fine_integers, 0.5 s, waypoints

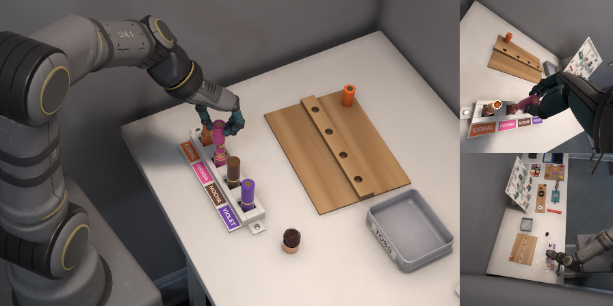R 410 76 117, 0 0 -100, 67 -74 0, 16, tips 13 24 104, 20 52 105, 6 53 105. Base. Camera -61 -569 1107, 36 48 -80, 80 -60 1
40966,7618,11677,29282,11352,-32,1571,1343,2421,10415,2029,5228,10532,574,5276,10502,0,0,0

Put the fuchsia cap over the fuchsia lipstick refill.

41006,7338,11077,29392,11262,31,176,1408,3382,10145,1941,4775,10408,546,4703,10295,-20,7,0
